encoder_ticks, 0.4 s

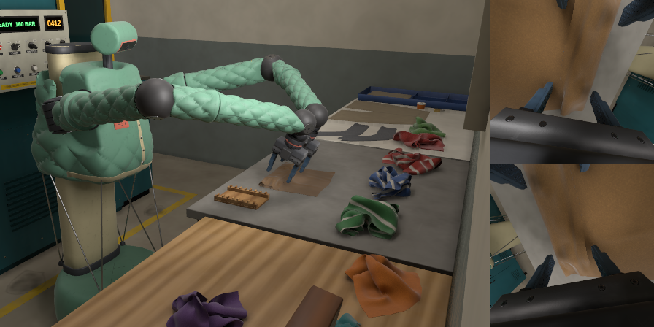R joints 106 14 -112 78 -53 89 143, 809 57 833, -36 -2 -93, 93 6 -36, 71. L joints 109 35 -115 88 122 -90 -40, 802 181 833, -37 -3 -93, -93 -6 37, 72. Torso joints 457. Base. Camera 1478 -1346 1393, -47 82 -32, 86 51 2
3256,2204,773,2930,1439,3058,3671,71,3284,2446,741,3052,3440,1023,1591,72,457,0,0,2048

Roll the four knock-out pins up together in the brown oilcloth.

3286,2226,754,3009,1344,2948,3720,80,3309,2471,727,3129,3334,1127,1641,81,459,0,0,2048
